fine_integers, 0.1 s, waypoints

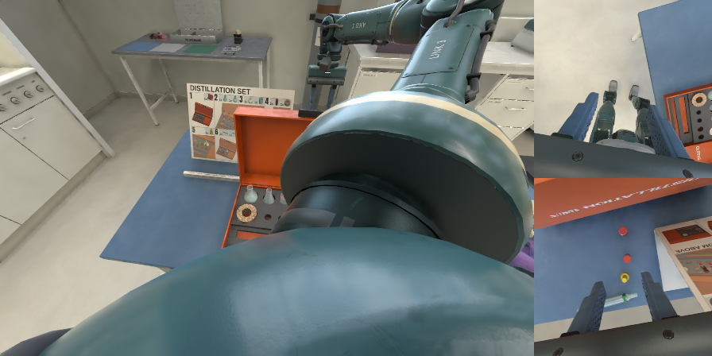R 265 -654 246, -11 18 -98, 88 47 -1, 45. L 360 104 434, 9 1 -100, 0 -100 -1, 60. Base. Head -55 50. Camera 74 -63 571, 37 -53 -77, -82 -57 0
26495,-65361,24622,-15234,-25231,-1468,4498,36031,10365,43358,-31308,54,-1396,6033,0,0,0,-9586,8719

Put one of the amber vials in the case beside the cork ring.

26480,-65299,18598,-14942,-25436,-1479,4498,36020,10361,43404,-31250,54,-1539,6033,-7,-3,-2,-9510,8705
